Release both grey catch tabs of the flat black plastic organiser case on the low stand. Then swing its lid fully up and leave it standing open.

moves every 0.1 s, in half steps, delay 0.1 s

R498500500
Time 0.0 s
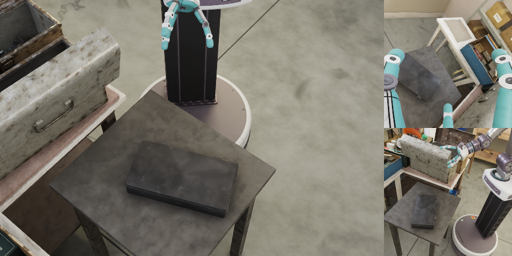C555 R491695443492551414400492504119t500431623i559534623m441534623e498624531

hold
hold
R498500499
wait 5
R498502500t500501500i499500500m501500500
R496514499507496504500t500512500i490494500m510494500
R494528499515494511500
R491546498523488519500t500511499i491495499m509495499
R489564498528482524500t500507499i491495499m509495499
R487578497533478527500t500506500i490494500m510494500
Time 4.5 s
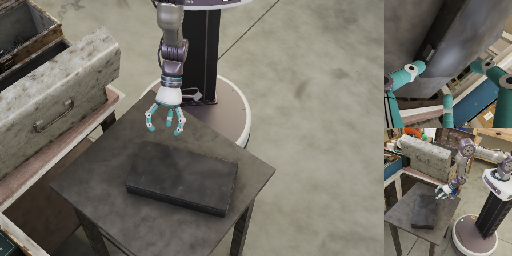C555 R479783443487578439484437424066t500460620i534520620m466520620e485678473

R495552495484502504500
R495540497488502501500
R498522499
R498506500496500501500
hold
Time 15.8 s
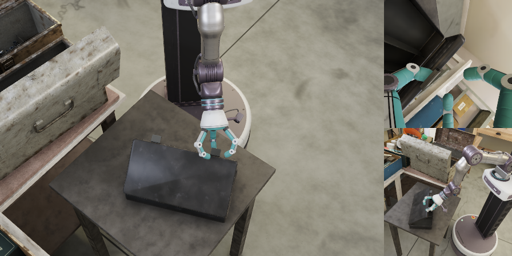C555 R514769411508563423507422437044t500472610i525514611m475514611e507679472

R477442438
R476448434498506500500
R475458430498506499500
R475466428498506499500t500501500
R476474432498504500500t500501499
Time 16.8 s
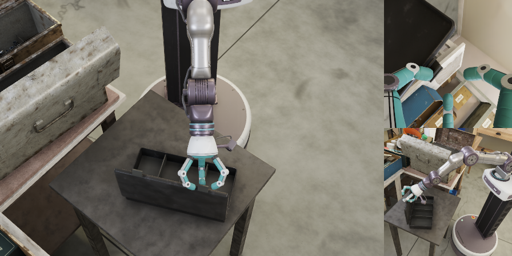C555 R504754379502562421502421438044t500472611i525514611m475514611e501683471

hold
R498500499t500499500
hold
hold
R502500518
R507498539502498500500t500497502i505503504m495503504
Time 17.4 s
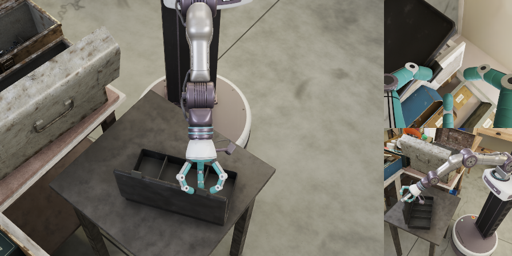C555 R503754378502562421502421438045t500471611i525514611m475514611e501686470

R512486567510498500500t500493508i510506511m490506511
R512472586523498501500t500487512i510506511m490506511
R507462591533498500500i508504507m492504507
R503460583537498501500i503502503m497502503
R500466570533498502500
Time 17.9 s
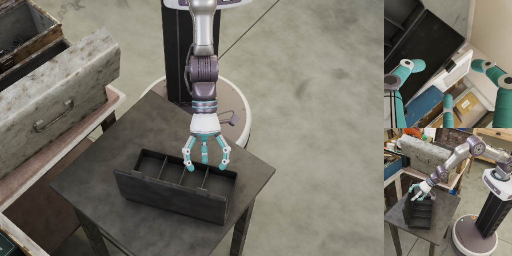C555 R506748396503574433503433426070t500458623i536521622m464521622e502668475

R500472553527500502500
R499484531516500500500
hold
hold
hold
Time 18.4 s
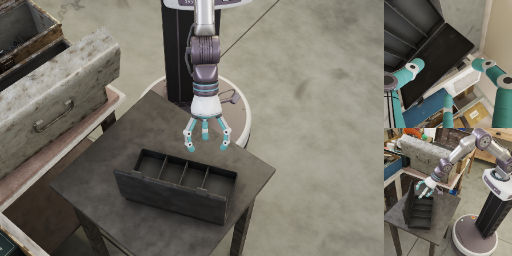C555 R507744406503584445504445417072t500457623i537521623m463521623e503658480

hold
hold
hold
hold
hold
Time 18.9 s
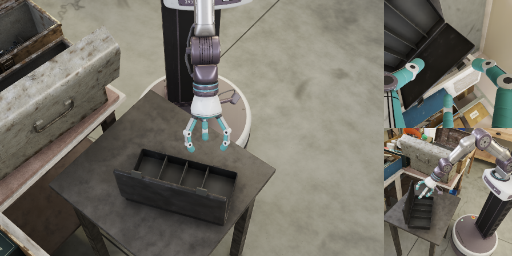C555 R507744406503584445504445416072t500457623i537521623m463521623e503658480

hold
hold
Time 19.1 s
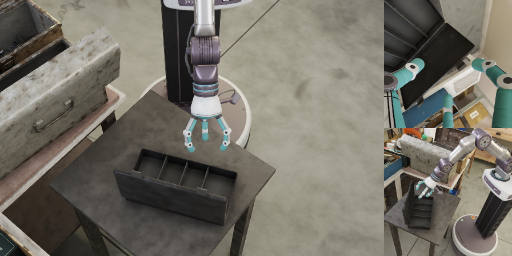C555 R507744406503584445504445416072t500457623i537521623m463521623e503658480

hold
hold
hold
hold
hold
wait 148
done
